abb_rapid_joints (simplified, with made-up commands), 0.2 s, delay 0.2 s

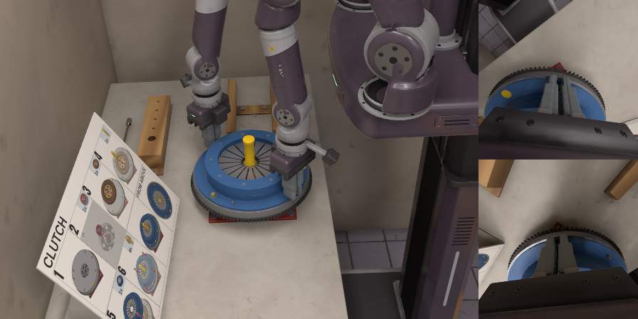R joints -18 49 37 80 -1 14 -118, 420 -73 85, -1 0 -100, -68 -73 1, 9. L joints -25 19 79 92 -2 -10 -16, 238 106 84, 0 -1 -100, 68 74 -1, 9. Torso joints 863. Base. Camera 298 1097 1023, 4 -76 -65, -100 0 -6
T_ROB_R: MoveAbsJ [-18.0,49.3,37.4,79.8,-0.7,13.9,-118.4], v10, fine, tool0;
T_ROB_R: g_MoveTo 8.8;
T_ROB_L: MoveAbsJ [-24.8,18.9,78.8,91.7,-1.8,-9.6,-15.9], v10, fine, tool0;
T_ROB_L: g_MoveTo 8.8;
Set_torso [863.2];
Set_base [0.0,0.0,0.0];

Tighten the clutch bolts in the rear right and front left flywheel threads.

T_ROB_R: MoveAbsJ [-17.9,48.7,38.0,80.4,-1.1,12.9,-104.4], v20, fine, tool0;
T_ROB_R: g_MoveTo 0.0;
T_ROB_L: MoveAbsJ [-24.6,18.9,78.7,91.9,-3.6,-9.6,-14.6], v10, fine, tool0;
T_ROB_L: g_MoveTo 0.0;
Set_base [0.0,-0.1,0.0];
